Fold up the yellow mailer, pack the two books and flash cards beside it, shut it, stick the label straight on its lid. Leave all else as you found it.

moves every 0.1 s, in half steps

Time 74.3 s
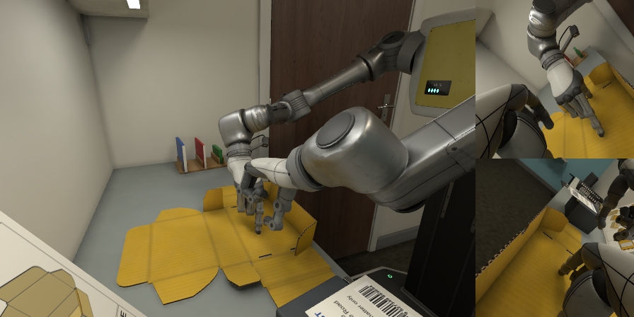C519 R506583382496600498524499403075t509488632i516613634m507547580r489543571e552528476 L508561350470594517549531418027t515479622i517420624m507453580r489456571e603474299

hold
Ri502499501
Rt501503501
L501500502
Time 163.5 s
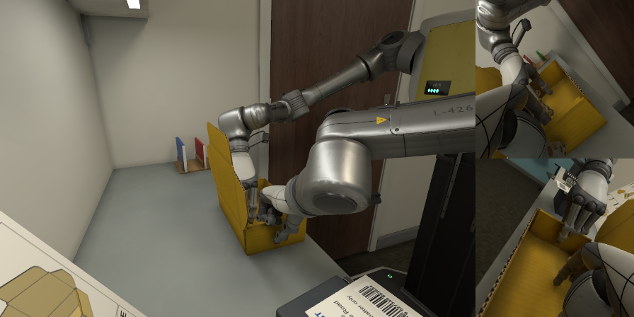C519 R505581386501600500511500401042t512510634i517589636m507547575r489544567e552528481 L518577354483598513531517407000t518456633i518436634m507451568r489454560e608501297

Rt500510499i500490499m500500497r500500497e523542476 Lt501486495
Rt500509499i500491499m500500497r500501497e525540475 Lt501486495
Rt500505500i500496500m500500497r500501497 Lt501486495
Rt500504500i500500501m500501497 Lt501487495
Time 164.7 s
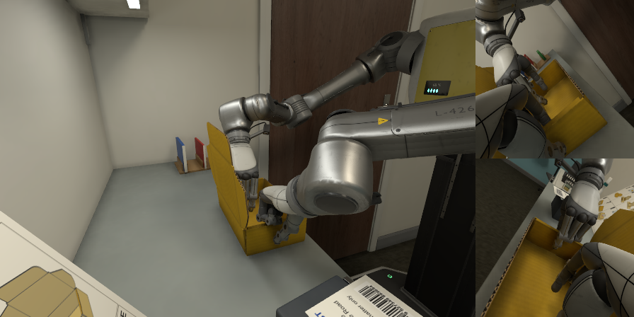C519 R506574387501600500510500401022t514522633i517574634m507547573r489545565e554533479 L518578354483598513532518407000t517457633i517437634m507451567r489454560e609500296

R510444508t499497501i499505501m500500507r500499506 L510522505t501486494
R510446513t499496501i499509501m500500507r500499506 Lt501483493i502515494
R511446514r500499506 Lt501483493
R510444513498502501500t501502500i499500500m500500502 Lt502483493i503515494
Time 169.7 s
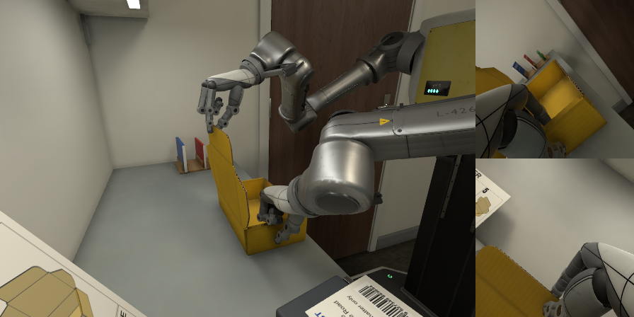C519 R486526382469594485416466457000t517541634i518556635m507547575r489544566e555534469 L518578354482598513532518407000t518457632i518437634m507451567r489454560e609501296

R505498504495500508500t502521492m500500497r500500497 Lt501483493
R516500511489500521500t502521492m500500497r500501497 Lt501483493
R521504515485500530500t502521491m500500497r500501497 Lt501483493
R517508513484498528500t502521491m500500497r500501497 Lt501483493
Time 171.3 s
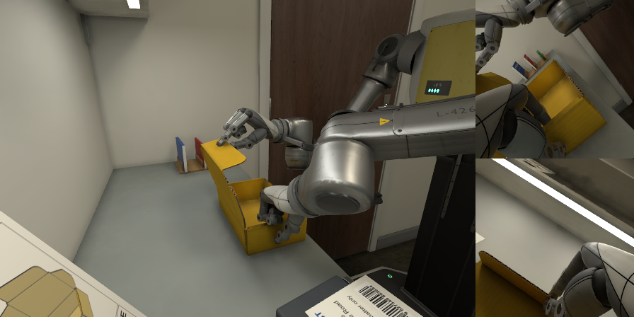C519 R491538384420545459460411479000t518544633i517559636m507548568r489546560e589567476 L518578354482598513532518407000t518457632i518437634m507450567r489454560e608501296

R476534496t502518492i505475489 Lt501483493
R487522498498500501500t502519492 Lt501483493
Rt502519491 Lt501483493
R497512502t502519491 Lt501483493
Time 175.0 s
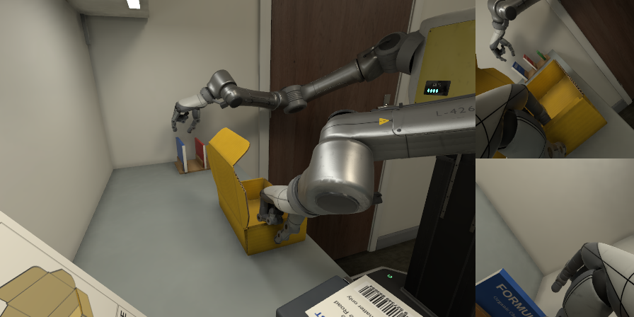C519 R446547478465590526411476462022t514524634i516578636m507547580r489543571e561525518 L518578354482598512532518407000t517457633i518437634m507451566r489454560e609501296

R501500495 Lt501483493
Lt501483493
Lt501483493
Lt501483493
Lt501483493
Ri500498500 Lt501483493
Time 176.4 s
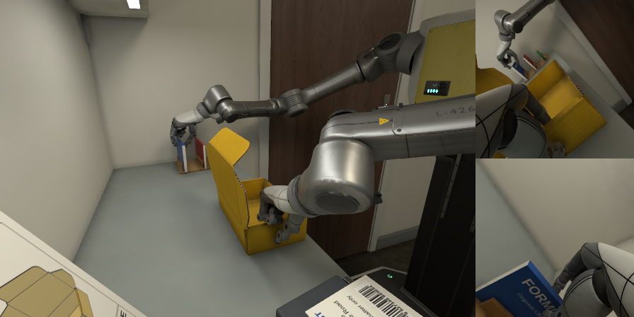C519 R443560476468591527410479463012t515530634i517570635m507547580r489543571e560529512 L518578354482598512532518407000t517457633i518437634m507451566r489454560e609501296

Rt500502500i500498500m499500500 Lt501483493
Rt500501500i500499500m499500500r500500501 Lt501483493
Rt501504500i500497500 Lt501483493
Rt501503501i500497501 Lt501483493
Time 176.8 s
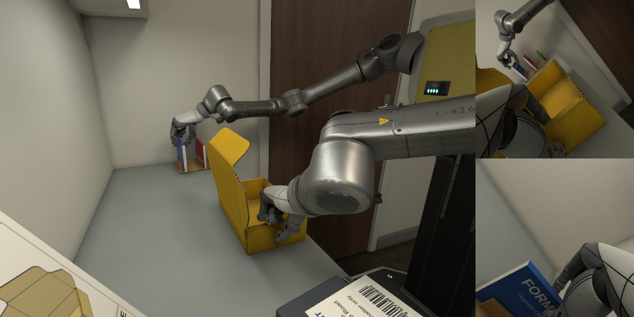C519 R443560476468591527410479463009t516532634i517568635m506547580r489543571e560529512 L518578354482598512532518407000t517457633i518437634m507451566r489454560e609501296

Rt501503500 Lt501483493
Rt501504500i500495500 Lt501483493
Rt501505500i500494500 Lt501483493
Ri500494500 Lt501483493
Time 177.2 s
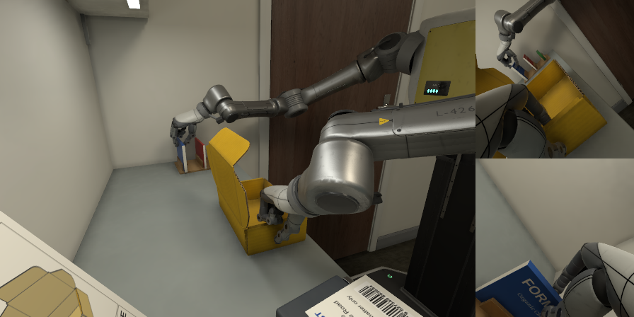C519 R443560476468591527410479463002t516537634i517563636m506547580r489543572e560529512 L518578354482598512532518407000t517457633i518437634m507451566r489454560e609501296

Rt501504500i501494500 Lt501483493
Rt500504499i501494498 Lt501483493
Rt501511496i502489495m501500497r500500497 Lt501483493
Rt502517494i503483493 Lt501483493
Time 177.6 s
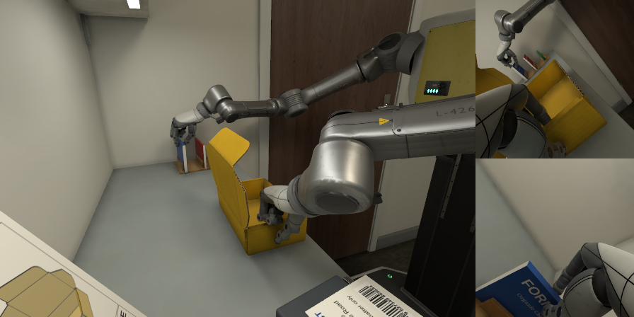C519 R443560476468591527410479463000t516538634i517560635m507547578r489543570e560529512 L518578354482598512532518407000t517457633i518437634m507451566r489454560e609501296

Rt502517493i503484493m500500496r500500497 Lt501483493
Rt502517494i503483493m500500497r500500497 Lt501483493
Rt501516494m500500497r500500497 Lt501483493
Rt501517495m500500497r500500497 Lt501483493
Rt501517495m500500497r500501497 Lt501483493
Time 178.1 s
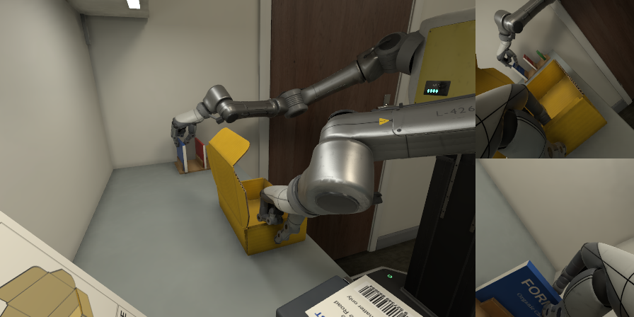C519 R443560476468591527410479463000t517538634i518560635m507547574r489543566e560529512 L518578354482598512532518407000t517457633i518437634m507451566r489454560e609501296

Rt501517495m500500497r500501497 Lt501483493
Rt501517494m500500497r500501497 Lt501483493
Rt502517494m500500497r500501497 Lt501483493
Rt502516494m500501497 Lt501483493
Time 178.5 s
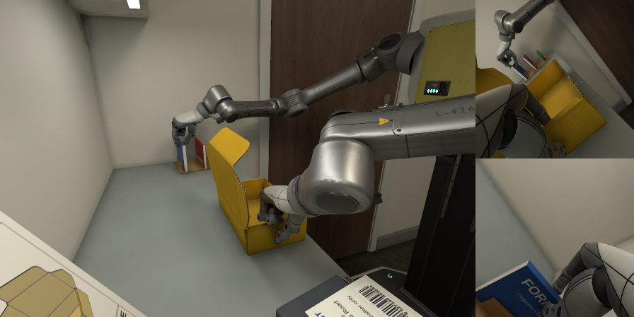C519 R443560476468591527409479463000t517538634i518560635m507548569r489545561e560529512 L518578354482598512532518407000t517457633i518437634m507451566r489454560e609501296

R500498500t502516494r500501499 Lt501483493
Rt502516494r500502499 Lt501483493
Rt502517494 Lt501483493
Lt501483493
Lt501483493
L502500499500500500500t501483493
Lt501483493
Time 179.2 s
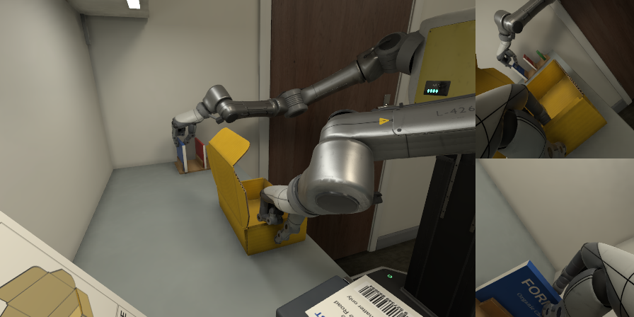C519 R443560476468591527409479463000t517538634i518560635m507548568r489547560e560529512 L518578354482598512532517407000t518457632i518437634m507451567r489454560e609501296

Lt501483493
Lt501483493
Lt501483493
L503498501t501483493
Lt501483493
Lt501483493
Lt501483493
R502490499 Lt501488496i501511496
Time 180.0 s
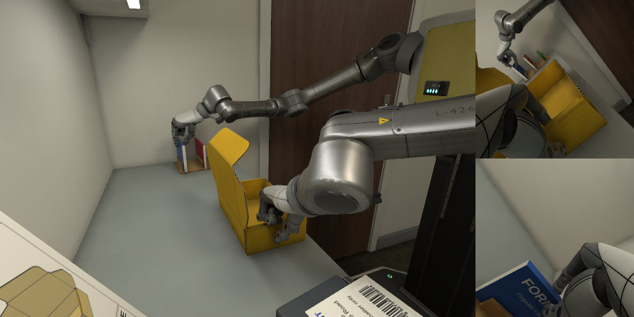C519 R443560476468591527409479463000t517538634i518560635m507548568r489547560e560529512 L518578354482598512532518407000t517457633i518437634m507451567r489454560e609500296

R502466499 Lt500496499i500503499
R503436498 L504490500t500501500i500499500
R504412500 L507460500
R506396499 L508432502502498499500t500501500
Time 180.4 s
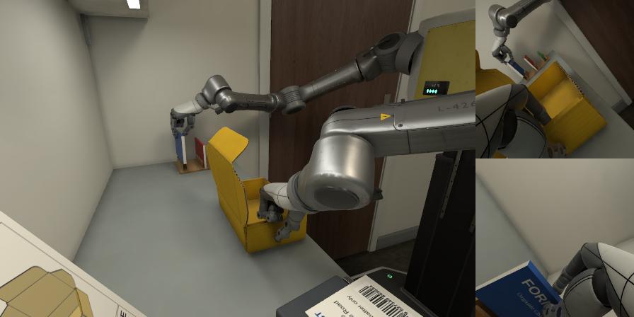C519 R443549476468591527410479463000t517538634i518560635m507548568r489547560e558524514 L518574354482598512532518407000t517459633i518434634m507451568r489454560e610498294

R516392492 L506430499507492496500i500500499
R533402485499500503500 L504444491513484494500t500501500i500499500e509476488
R564444470498502508500 L502464485519476493500t499507500i500495500m500500502r500501502
R589482457497504511500 L501478483523472491500t498513500i500491501m500501506r500502505
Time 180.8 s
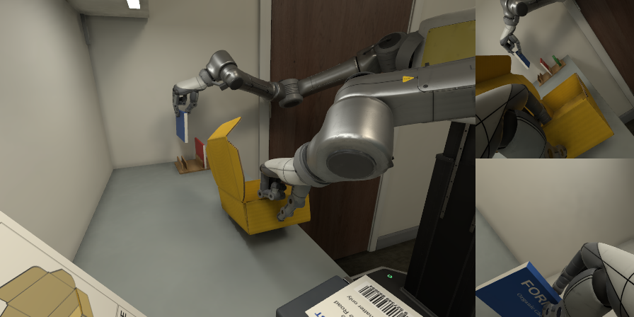C519 R450531472465590526410475464000t517538634i518560635m507548568r489547560e558519518 L519562353484597519543524413003t517461633i518432634m507451568r489454561e613492290

R604506451496504512500 L502486480525470492500t498512501i499491501m500502508r500501506
R604512448494504513500e537550515 L502486480525470492500t499506501i499495501m500501508r500501506
R602518445494504513500 L502486480525470492500t500502501m500500506r500501506
R595518437496504512500 L501486483524470493500i499501500
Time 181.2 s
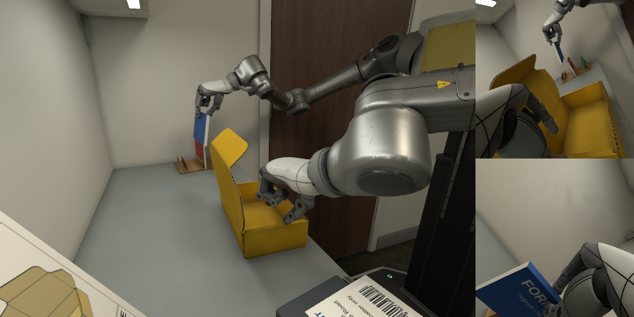C519 R471532462456587524412465467000t517538634i518560635m507548568r489547560e566530522 L519559350485593533563535430018t515472634i517423635m507453578r489456569e618493286

R581516422496502509500i502484494 L501486483524470493500i499502500
R569514409497500507500 L501488483524470493500t500501500m500500501r500500501
R559512401497500507500e489534432 L501488483523470491500
R554512397497502507500e486530424 L501486483524470490500i500501500
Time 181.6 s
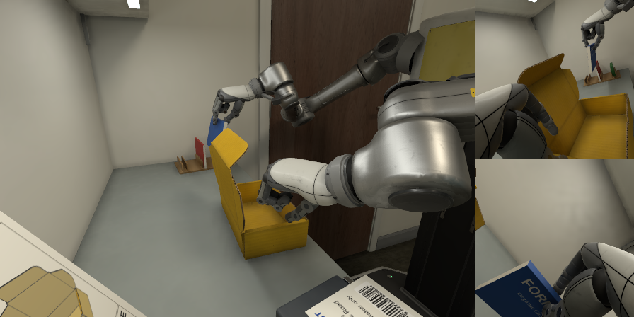C519 R485535444450584522415458469000t517538634i517560636m507548568r489547560e568540513 L518557346482588545578540453018t515473634i516425635m507453580r489456571e623491283

R552510398497500507500e488530418 L502486485525470492500
R551512399498500508500e491530416 L501486486524470493500
R551510399498500508500e493526415 L499486487524470493500
R551512399497500507500e497522415 L499484487523470491500
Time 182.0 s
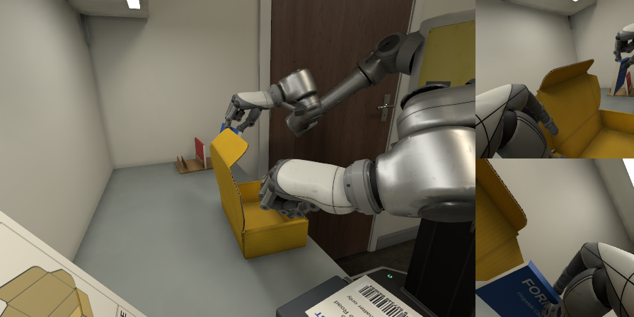C519 R496538422446581521417452470000t517538634i517560636m507548568r489547560e566546496 L517554343476579556589541479018t515473634i516425635m507453580r489456571e625487281

R549514400496500509500e503522416 L499486487523470491500
R550516401496500512500e509522419 L499486487523470491500t500501500i500499500
R547518401495498515500e511520423 L497486488523470491500
R546522402493498516500e515518425 L495484489523470491500
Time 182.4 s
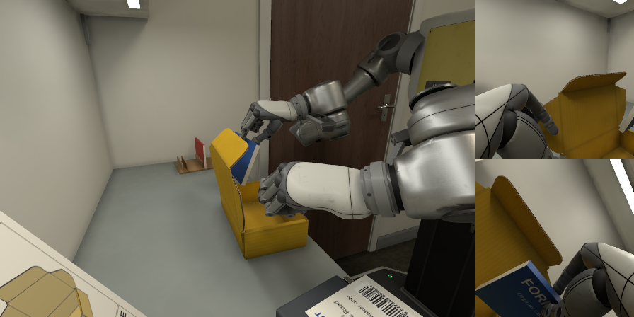C519 R506541400439577518422444472000t517538634i517560636m507548568r489547560e568550478 L516551340468571563593536507019t515474634i516424635m507453580r489456571e625479281

R542530408492500517500e520518429 L496486490523470491500e484468512
R538540416493500519500e522516440 L494486490523470491500e477460516
R524552443494498518500 L495486491523470491500e473458521
R508564471493498516500 L493484493523470491500e473464521
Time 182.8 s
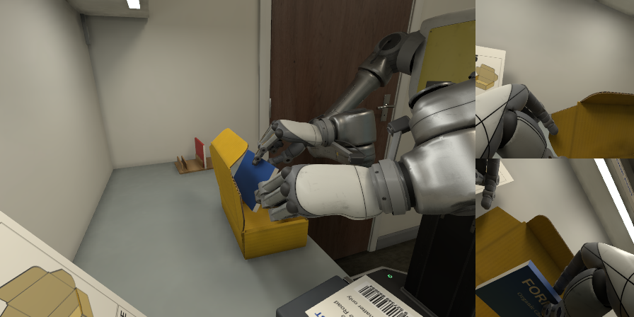C519 R513550382429569515430433475000t517538634i517560636m507548568r489547560e572554466 L515548337458561566590526534019t514474634i516424635m507453580r489456571e622471284

R499566491494500513500 L493484493521470492500e474464523
R495562496495500510500 L493486493523470491500e470462528
R492550498497498507500 L493486493523470491500e465456535
R489534497498498504500 L493484493523470491500e461450543
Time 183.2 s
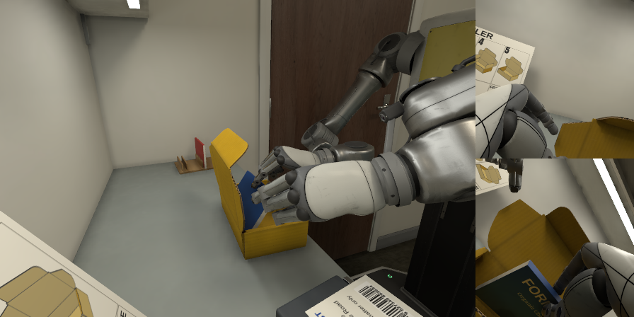C519 R511563380424563513436427477000t517538634i517560636m507548568r489547560e576557466 L512544335446553566581513557019t514474634i516424635m507453580r489456571e617463289

R494516501 L495488496523470491500e438426575
L495488496520474490500e420412607
L495486499510484494500e442438585
Le473480540
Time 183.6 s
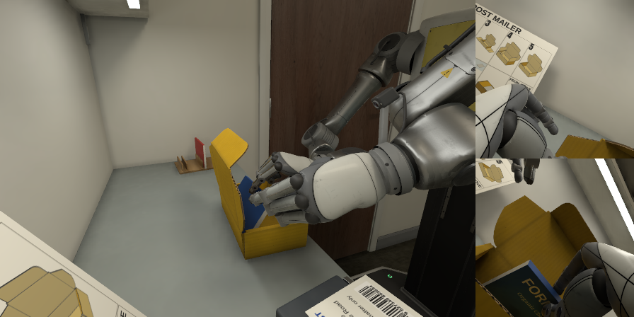C519 R510565380423563512436427477000t517538634i517560636m507548568r489547560e576557467 L511542333438547563571499571020t514474634i516424635m507453580r489456571e605448304

hold
hold
hold
hold
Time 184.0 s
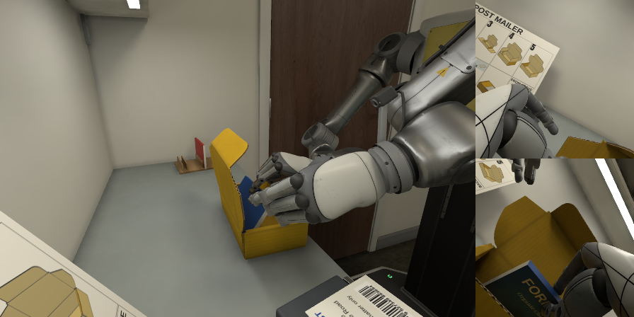C519 R510565379423563512436427477000t517538634i517560636m507548568r489547560e576557467 L511542332438547562570499571020t514474634i516424635m507453580r489456571e605447306

R501498506 L503496505
R501496506 L503494505e494500509
Le492500510
hold
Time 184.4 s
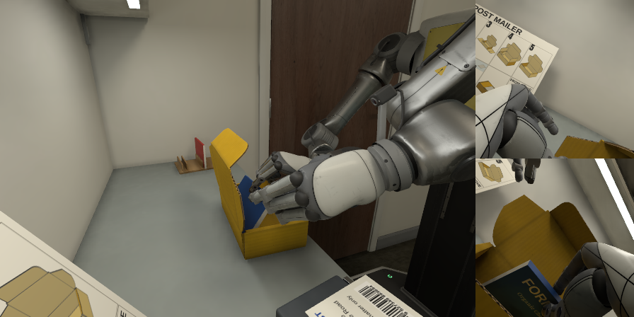C519 R510565380423563512436427477000t517538634i517560636m507548568r489547560e576558467 L511542333438547562570499571020t514474634i516424635m507453580r489456571e604446307

hold
hold
R501498495499504503500 L523488488497504502500
R502500487499508503500 L541480475491510505500
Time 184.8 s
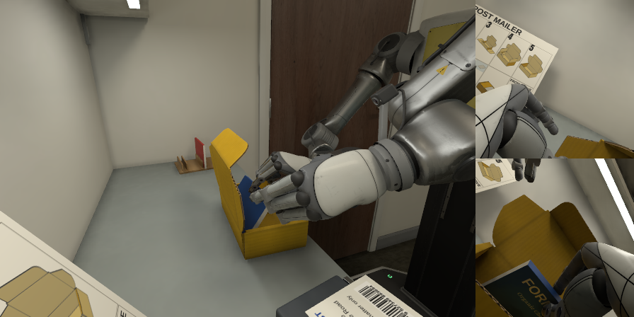C519 R510565380423563513436426478000t517538634i517560636m507548568r489547560e576558466 L512541332438548562571500571020t514474634i516424635m507453580r489456571e606445305

R506498482500510500500 L541484479485520507500e544504452
R504498484501508497500t503513496i502488496 L531496490481526507500e541522449
R505498492501504490500t501504499i501496499 L525502499479528508500e540532450
R504500502500498481500t500499500i500501500 L523502503480528510500e541534452
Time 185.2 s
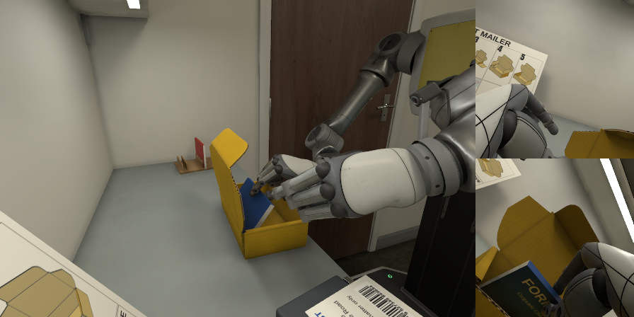C519 R511565376426565517433429481000t517538634i517561636m507548568r489547560e577557460 L520540329446553565581512557020t514474634i516424635m507453580r489456571e615447295

R504500507502496476500 L523502503480528510500e542536453
R506500506502494473500t500501500i500499500 L526502500479528508500e541536456
R507504503503496470500t500501500i500499500 L526502500479528508500e538532463
R504510502505498466500t500500499i500501499 L526502500480528510500e536532466
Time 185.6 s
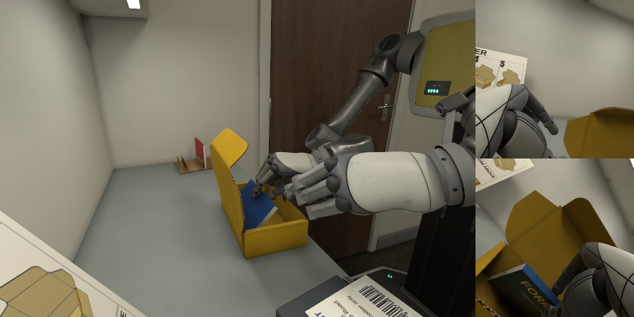C519 R512567377440578516421444477003t516536635i517562636m507548568r489547560e578558460 L525541329456561566590525537020t514474634i516424635m507453580r489456571e624453286

R501514502508498463500t499496499i499505499m500500501r500500501 L524502502480528510500e532532471
R501514502508498463500t500500499i499503499m500500502r500498503 L524502502480528510500t500499500i500501500
R500514500506500464500t500498500i499506500 L525502503479528508500
R498514501506500464500t499497500m500498504r500498505 L526500505479528508500
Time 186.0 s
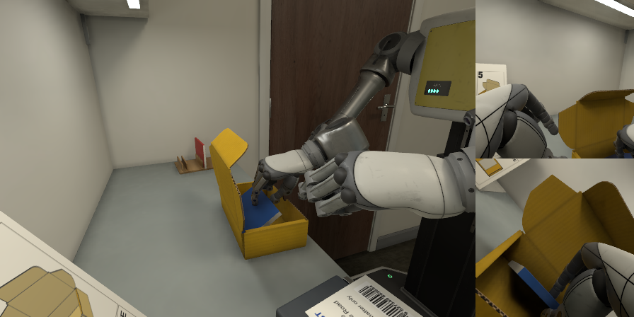C519 R513571377463591520409469474009t516532634i517567635m507548570r489545562e577556456 L530542329465568564593535513019t515474634i516425635m507453580r489456571e631457281

R494516501506500464500t499493500i499508500m500499503r500499506 L526502505480528510500
R493514500506500464500t500496500i500504500m500497505r500499506 L521502504482526509500
R489514497506500464500t499495500i500505500m500498505r500499505 L514502503489516505500
R489514497505500466500t499495499i501506500
